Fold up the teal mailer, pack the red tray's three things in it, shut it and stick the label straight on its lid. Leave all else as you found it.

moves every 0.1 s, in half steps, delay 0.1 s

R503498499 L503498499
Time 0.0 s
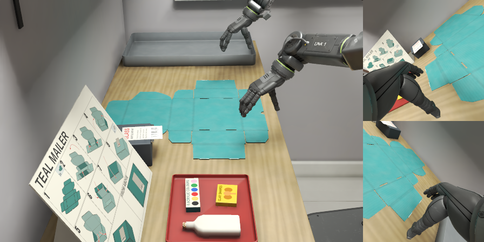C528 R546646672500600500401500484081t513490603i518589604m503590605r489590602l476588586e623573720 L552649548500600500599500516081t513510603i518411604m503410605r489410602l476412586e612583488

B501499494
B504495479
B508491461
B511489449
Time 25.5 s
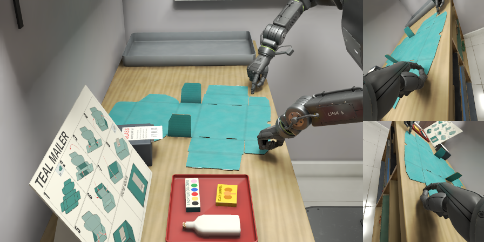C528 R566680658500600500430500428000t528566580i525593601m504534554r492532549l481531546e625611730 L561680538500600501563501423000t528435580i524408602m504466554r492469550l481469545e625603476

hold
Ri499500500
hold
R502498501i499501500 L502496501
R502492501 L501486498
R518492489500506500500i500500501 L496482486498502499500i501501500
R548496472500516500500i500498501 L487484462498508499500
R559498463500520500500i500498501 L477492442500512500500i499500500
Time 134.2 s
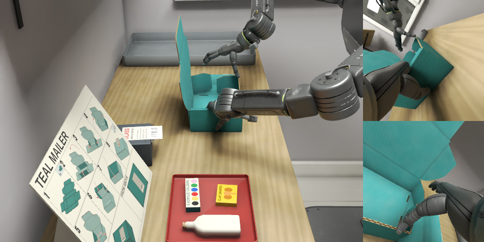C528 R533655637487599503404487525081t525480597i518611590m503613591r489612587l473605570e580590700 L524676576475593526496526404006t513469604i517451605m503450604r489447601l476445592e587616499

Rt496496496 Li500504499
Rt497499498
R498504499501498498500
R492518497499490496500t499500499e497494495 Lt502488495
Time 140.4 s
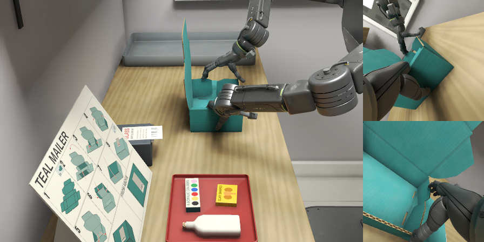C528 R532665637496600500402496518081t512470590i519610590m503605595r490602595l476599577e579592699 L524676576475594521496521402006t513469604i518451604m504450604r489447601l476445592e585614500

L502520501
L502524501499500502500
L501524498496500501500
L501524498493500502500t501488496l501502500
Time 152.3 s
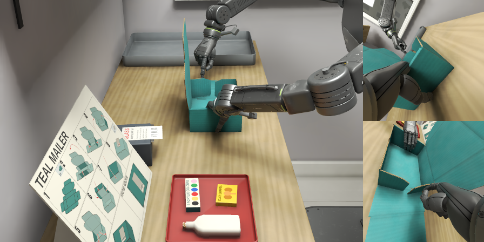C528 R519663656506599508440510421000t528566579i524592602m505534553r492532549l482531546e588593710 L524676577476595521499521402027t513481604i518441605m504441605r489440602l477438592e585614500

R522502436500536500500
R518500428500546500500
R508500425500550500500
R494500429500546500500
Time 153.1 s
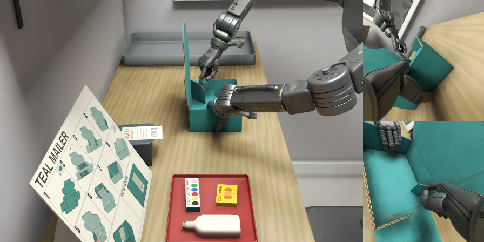C528 R521664637509599505415511449000t528566579i524591602m505534553r492532549l482531546e580586699 L524676577476595521499521402027t513481604i518441605m504441605r489440602l477438592e585614501

R475502485500502500500i501502499
hold
R498500499
R516498508i500503499
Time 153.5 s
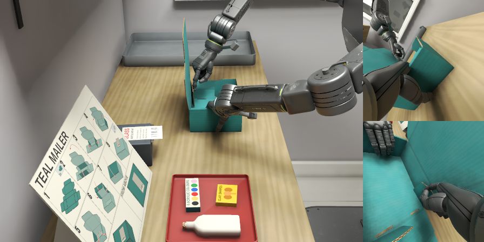C528 R516665634509599505413510451000t528566579i525591602m505534553r492532549l482531546e577587694 L524676577476595521499521402027t513481604i518441605m504441605r489440602l477438592e585614500

R537498521
R542498531500494500500
R533498539500484500500
R522498541500478500500
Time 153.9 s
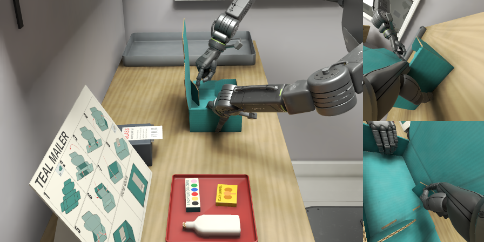C528 R520664636509600505414510451000t528566579i525593602m505534553r492532549l482531546e579586698 L524676576476595521499521402027t513481604i518441605m504441605r489440602l477438592e585614500

R515498543500474500500i499501500
R509482543501472498500i499500500
R501462542501470498500i500499500
R494442542500470500500
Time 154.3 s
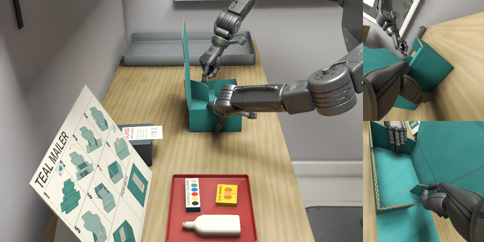C528 R523664643508600506421510440000t528566579i524594602m505534553r492532549l482531546e584586704 L524676577476595521499521402027t513481604i518441605m504441605r489440602l477438592e585614501

R490434541500470500500
R494448532500478500500e519494519
R496470518e511494510
R497488508500494500500e505496504
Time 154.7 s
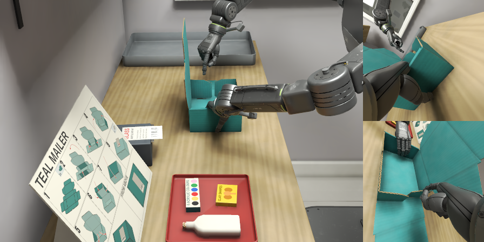C528 R522655650507600507431510428000t528566579i524593602m505534553r492532549l482531546e588585709 L524676577476595521499521402027t513481604i518441605m504441605r489440602l477438592e585614501

Re500498500
hold
hold
R506516538497494501500
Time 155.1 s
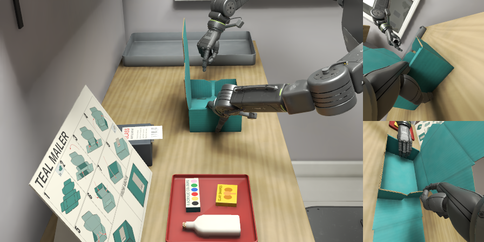C528 R522653651506600507433510426000t528566579i524593602m505534553r492532549l482531546e589585710 L524676577476595521499521402027t513481604i518441605m504441605r489440602l477438592e585614501

R514532577497490503500
R520544610494486504500 L503524499
R522548623494484504500
R523550626494484504500e560546548
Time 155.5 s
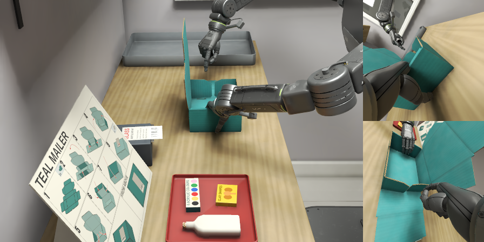C528 R524657660505600506436508423000t528566579i524593602m505534553r492532549l482531546e594589715 L524676576476595521499521402027t513481604i518441605m504441605r489440602l477438592e585614501

R521550625494484504500e556542540
R522552623494484504500e547538530
R521556619494484504500
R517564599494486504500
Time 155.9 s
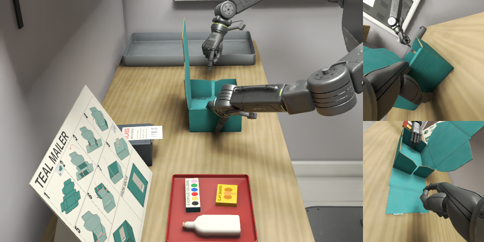C528 R527665680502600502443503418000t528566579i524593602m505534553r492532549l482531546e603597722 L524676577476595521499521402027t513481604i518441605m504441605r489440602l477438592e585615501

R512570571
R506568540
R504558514
R500538487500498500500
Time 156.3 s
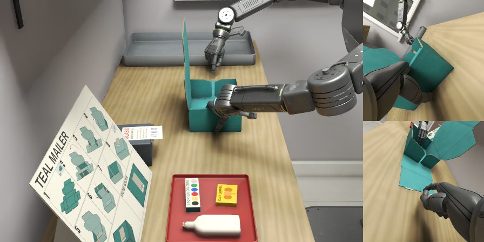C528 R529675694500600500448500414000t528566579i524593602m505534553r492532549l482531546e606603724 L524676577476595521499521402027t513481604i518441605m504441605r489440602l477438592e585615500

R499520472
R499508470
hold
Ri501501500
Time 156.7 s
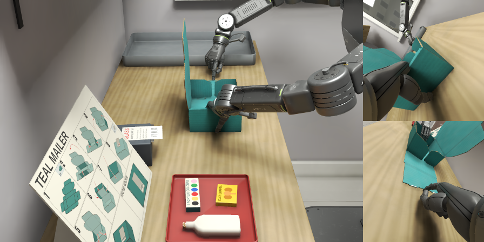C528 R529680691500600499449500414000t528566579i523591602m505534553r492532549l482531546e605605723 L524676577476595521499521402027t513481604i518441605m504441605r489440602l477438592e585615501

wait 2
Ri503505498
hold
Ri504506498
hold
R502498494i505507497
R502494494503500499500
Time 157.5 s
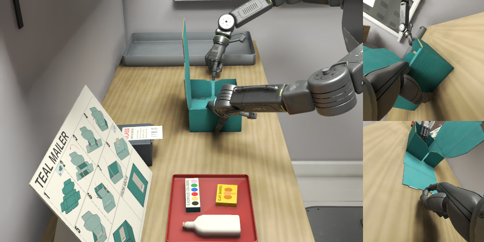C528 R529680691500600499449499414000t528566579i522589603m505534553r492532549l482531546e605605723 L524676577476595521499522402027t513481604i518441605m504441605r489440602l477438592e585615501

R502488494i505508497
R501474490i506508497
R501460485e505474504
R501448479i506509496
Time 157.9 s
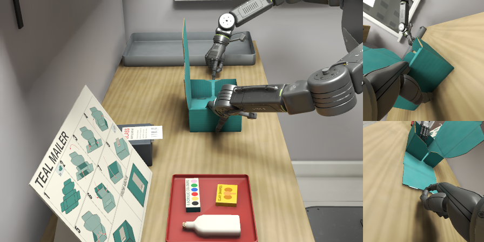C528 R530678691500600500448500415000t528566579i523589603m505534553r492532549l482531546e605604723 L524676577476595521499522402027t513481604i518441605m504441605r489440602l477438592e585615500

R499440470i506509496
R499438460
R501442448i507511495
R501450441i507512495
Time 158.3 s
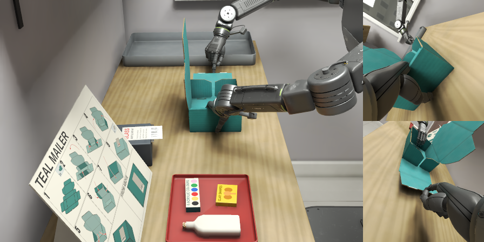C528 R529670688500600500448500415000t528566579i523587604m505534553r492532549l482531546e606600724 L524676577476595521498522402027t513481604i518441605m504441605r489440602l477438592e585614501

R501460435
R500474443i507513494
R501488460i506512494
R500498494i504507496
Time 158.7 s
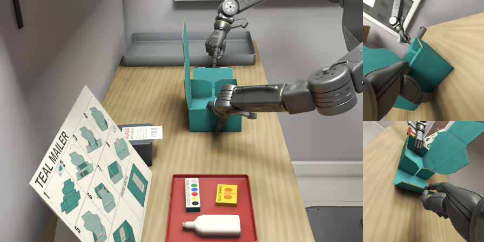C528 R529662681499600499448499415000t528566579i526593602m505534553r492532549l482531546e606597724 L524676577476595521498522402027t513481604i518441605m504441605r489440602l477438592e585615501

R500500532i499499501
R499506559499496502500i495493504
R498514569497488503500i494491504
R496524568494480504500i496494503e500518500
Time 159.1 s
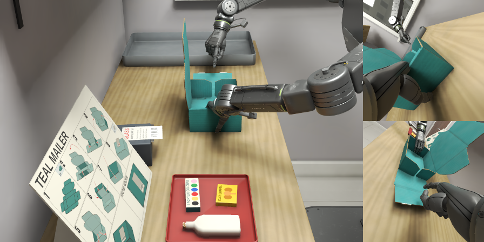C528 R529662682500600500449499414000t528566579i528599599m505534553r492532549l482531546e606597724 L524676577476595521499521402027t513481604i518441605m504441605r489440602l477438592e585614501

R496528568492476504500e489522494
R496526556492480504500e487520494
R497516535i500499500
hold
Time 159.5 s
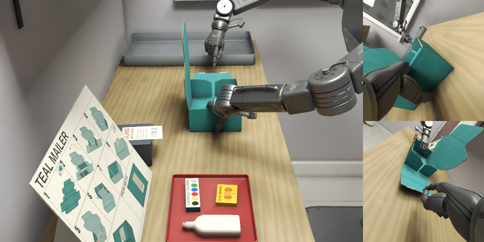C528 R529666693498600495459495409000t528566579i524593602m505534553r492532549l482531546e606601724 L524676577476595521499521402027t513481604i518441605m504441605r489440602l477438592e585615501

hold
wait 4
R499500497
R497500497
hold
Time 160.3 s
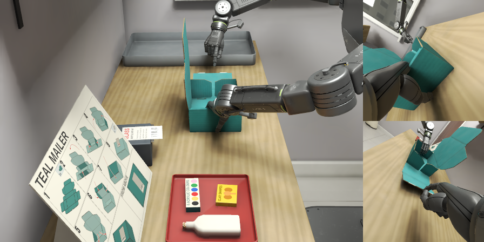C528 R529667695497600494461494408000t528566579i524592602m505534553r492532549l482531546e606601724 L524676577476595521499521402027t513481604i518441605m504441605r489440602l477438592e585615500

hold
hold
R499530491500498500500
R497558484497496501500
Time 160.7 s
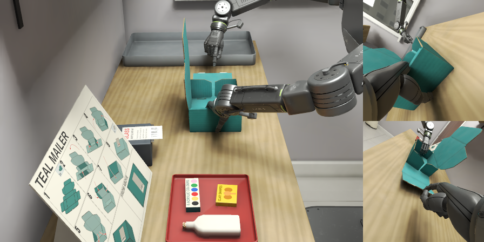C528 R528667694497600494461494408000t528566579i524592602m505534553r492532549l482531546e605601724 L524676577476595521499521402027t513481604i518441605m504441605r489440602l477438592e585615500

R498572480496494501500
R497566478495494503500
R498540476497492501500
R495514471497490501500
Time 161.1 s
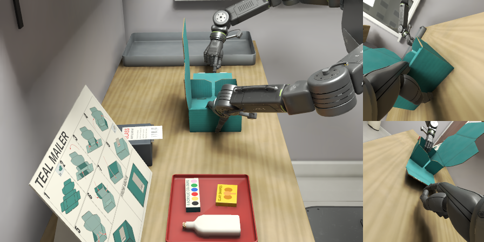C528 R528677692497600492464492407000t528566579i524592602m505534553r492532549l482531546e603606721 L524676577476595521499521402027t513481604i518441605m504441605r489440602l477438592e585615500

R494472468500486500500
R491436465500484500500e489470494
R487412456497480501500e487462494
R487404443493478502500e480466491
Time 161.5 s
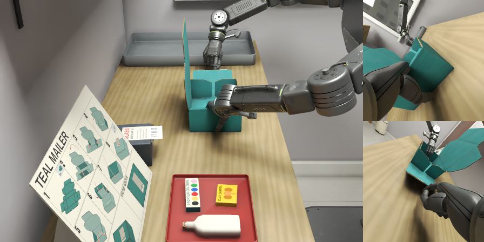C528 R527673687497600491471491405000t528566579i524592602m505534553r492532549l482531546e601606720 L524676577476595521499521402027t513481604i518441605m504441605r489440602l477438592e585615500

R487412426487476502500i500501500e477474486
R487418413484476503500
R487430407482478502500
R488442403482478502500i500502499
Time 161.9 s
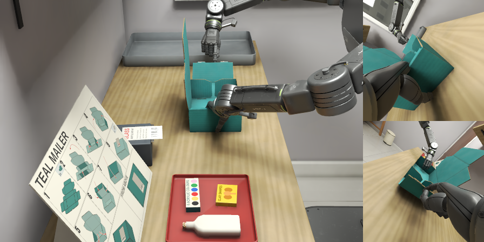C528 R525659675497599485484484403000t528566579i524591603m505534553r492532549l482531546e598601718 L524676577476595521499521402027t513481604i518441605m504441605r489440602l477438592e585615501

R490454399480482502500
R490468399480486502500i501503499e467502472
R494480424485490501500i501504499
hold
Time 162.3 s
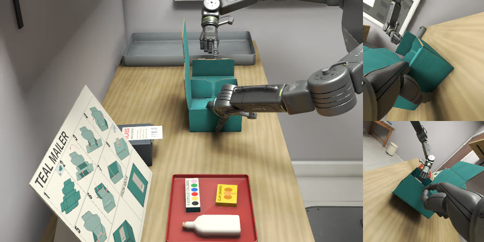C528 R523651659498597475494474404000t528566579i524591602m505534553r492532549l482531546e592601714 L524676577476595521499522402027t513481604i518441605m504441605r489440602l477438592e585615500

hold
Ri501503498
Ri501503498
R499502497
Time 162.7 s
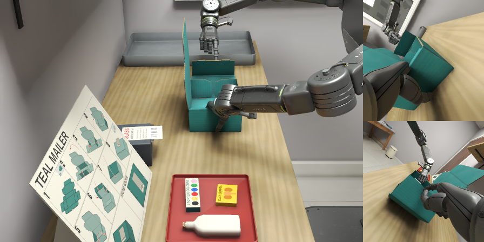C528 R523650656498596472495472404000t528566579i524593602m505534553r492532549l482531546e591601713 L524676577476595521499521402027t513481604i518441605m504441605r489440602l477438592e585615500

Rt500498502i499499501m500500501
Rt499487513i497498502m500498510r500498504
Rt494460526i496496502m500509534r500499524l501497511
Rt490437524i496496502m499535548r497522549l500505533
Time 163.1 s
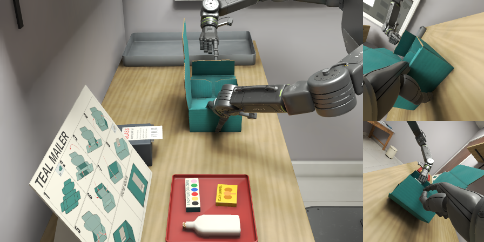C528 R523650656498596472495472404000t528559586i523593602m504532559r492531551l482531546e591601713 L524676577476595521499521402027t513481604i518441605m504441605r489440602l477438592e585615500

Rt488438512i497497502m499555540r497552548l496533544
Rt489457499i497498501m499548518r497554529l493560527
Ri497499501m499526503r500536506l496550508
Ri497500500m500510499r501516498l497524496
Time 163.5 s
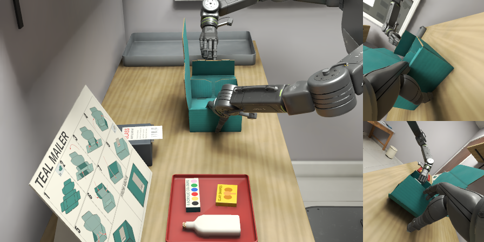C528 R523651656498596472495472404080t515494605i519589604m503584606r489578604l478572592e591601713 L524676577476595521499521402027t513481604i518441605m504441605r489440602l477438592e585615500

Rr501509498l500508496
R503498486i498501500r500506499
R508492463500496500500e492508493
R511492436500492500500
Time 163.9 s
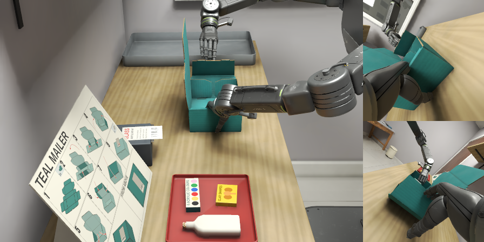C528 R523651656498596472495472404081t513490603i517588604m503589605r490589602l477586586e591601713 L524676577476595521499521402027t513481604i518441605m504441605r489440602l477438592e585615500

R509500417i501501500
R505510411m500502500
R501518416
R500520432
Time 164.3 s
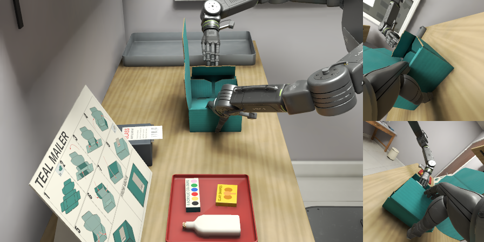C528 R525650643499596472499472404081t513490603i517590604m503589605r489590602l477588586e588602710 L524676577476595521499521402027t513481604i518441605m504441605r489440602l477438592e585615501

R500516456
R499508478
hold
Rm500501499
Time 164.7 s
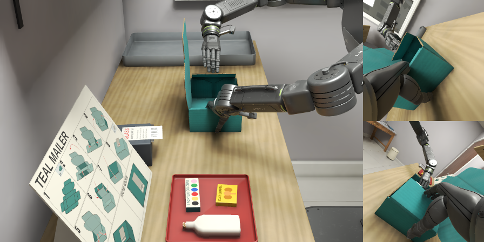C528 R525653636499596472499472404081t512489603i517589604m503590605r489590602l477588586e585604707 L524676577476595521499521402027t513481604i518441605m504441605r489440602l477438592e585614501

hold
R499502497t500507502i500498501m500499500r500497500l500499501
R499510489t500510501i500495501m500494500r500495500l500497502
R499518478t500509501r500495500
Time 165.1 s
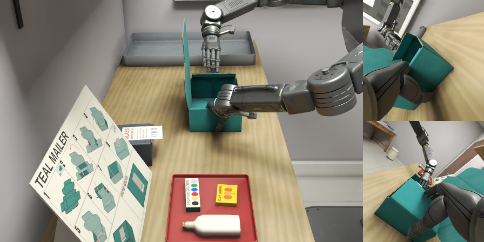C528 R525653636499596472499472404081t513492604i517588604m503589605r490589602l476587586e585604707 L524676577476595521499521402027t513481604i518441605m504441605r489440602l477438592e585614501

R498524474t500506500i500494500m500494500r500495500l500497502
R498528474t500506500i500495500m500494501r500495500l500496502
R499528478t500506500i500495500m500494501r500495500
R498530480t500506500i500494500m500494500r500495500l500497502
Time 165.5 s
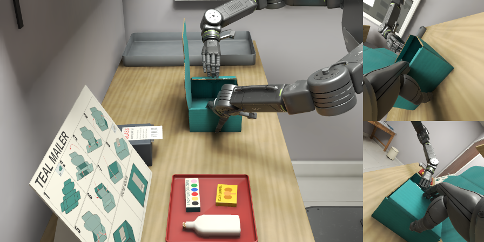C528 R525656633499596472499472404068t513501604i517581605m504583605r490583602l476583588e584606705 L524676577476595521499521402027t513481604i518441605m504441605r489440602l477438592e585614501

R499532485t500506500i500495500m500495500r500495500l500497501
R500536487503500499500t500506500i500495500m500495500r500495500l500496502
R499540491504500499500t500501500i500494500m500495500r500495500l500495502
R500542494506500500500m500495500r500495500l500495501
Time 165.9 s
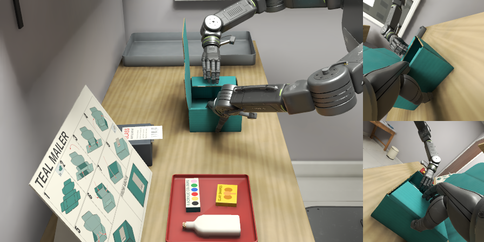C528 R525660631499596472499472404059t512505604i517575605m504577605r490577602l477577591e583608703 L524676577476595521499521402027t513481604i518441605m504441605r489440602l477438592e585614501

R499540497508500501500t500502500i500495500m500495500r500495500l500495501
R500536500511500499500t500502500i500498500m500498500r500495500l500496500e491500489
R499528502511500499500t501511500i500497500r500495500l500497500
R499522504513500500500r500497500
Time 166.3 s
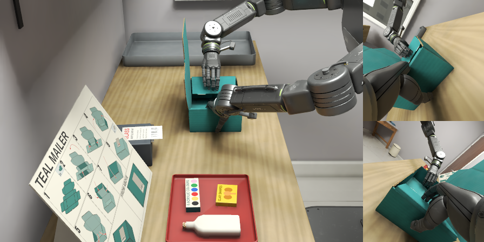C528 R525667630500597476499476403055t512503604i517570605m504572605r490570602l477571592e582610701 L524676577476595521499521402027t513481604i518441605m504441605r489440602l477438592e585615501

R501520504511500499500t500511500i500496500m500498500r500497500l500497500
R499518504511500499500i500495500m500497500r500497500l500497500
R501516503509502503500t500510500i500494500m500496500r500497500l500497500
R501514503510502508500t501511500i500494500m500496500r500497500l500497500
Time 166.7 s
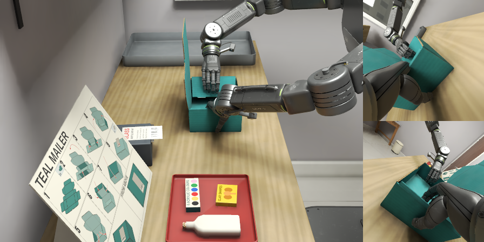C528 R525670632500598482498482402046t512510604i517567605m504570605r490566602l477567592e581609700 L524676577476595521499521402027t513481604i518441605m504441605r489440602l477438592e585614501

R501512503509502511500t501512499i500494500m500496500r500497500l500497500
R501514504508502515500t501513498i500494499m500496499r500497500l500497500
R503518505507502517500t501514498i500493499m500496500r500496500l500497500
R503520503506502519500t501515498i500493499m500496500r500496500l500497500
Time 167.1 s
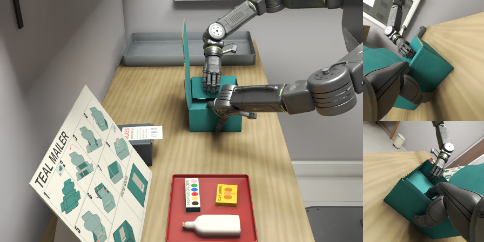C528 R525671633493599487498487401035t513515604i517561605m504565604r490562602l477564592e582608702 L524676577476595521499521402027t513481604i518441605m504441605r489440602l477438592e585615501

R503520503504502518500t501515498i500493499m500496500l500497500
R503518503502502520500t501516497i500493499m500496499r500497500l500497500
R503516503502502520500t502517496i500492499m500495499r500497500l500496500
R503514503500502519500t502517495i500491498r500497500
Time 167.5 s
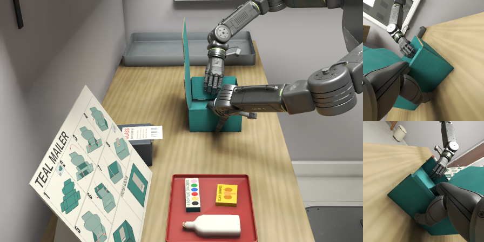C528 R525673634482598490498489401026t512521604i517557604m504560604r490558602l476560592e584607704 L524676577476595521499521402027t513481604i518441605m504441605r489440602l477438592e585615501

R503512505499500515500t502517496i500490498m500496500r500497500l500497500
R503512505499500510500t503517495i500489497
R500510506t503518495i500488497m500497499r500497500l500498500
R500510506t503518494i499487496m500495498r500496500l501498500
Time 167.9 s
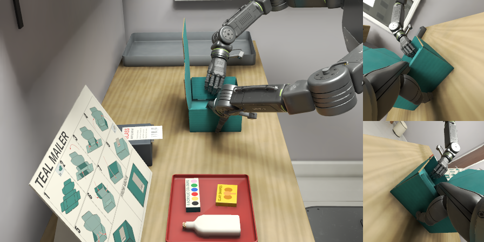C528 R525674635474596489498489401018t512526603i518556604m504557604r490556602l476557592e586608707 L524676577476595521499521402027t513481604i518441605m504441605r489440602l477438592e585615501

R498508506496500501500t504518494i499486496m500495498r500495498l501498500
R498508506t504518494i499485496m500495499r500494498l500498500
R497508503496500501500t504518494i500485495m500495499r500494498
Rt504519493i500484495m500494499l500498500
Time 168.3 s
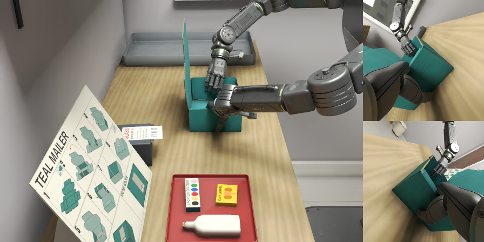C528 R525674636474596488499487401012t512529602i517553605m504554604r489554602l477554592e587609708 L524676577476595521499521402027t513481604i518441605m504441605r489440602l477438592e585615501

R497506501498500499500t504520492i499483494m500493498l500497500
Rt505521492r501494498
Rt505522490i499483493l500497499
hold
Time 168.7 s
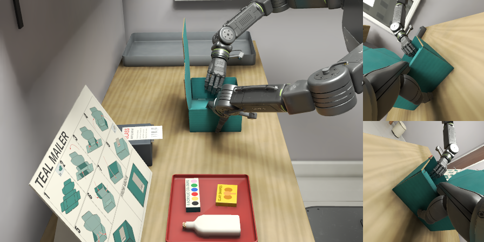C528 R525675636474596487499486401009t512530602i517551605m504552604r489552602l476553592e587610708 L524676577476595521499521402027t513481604i518441605m504441605r489440602l477438592e585615501

Rt505523489i500483492m500494497r500494498
hold
Rt505524489i498482492m500493497
Rt506525488r501494498l500497500
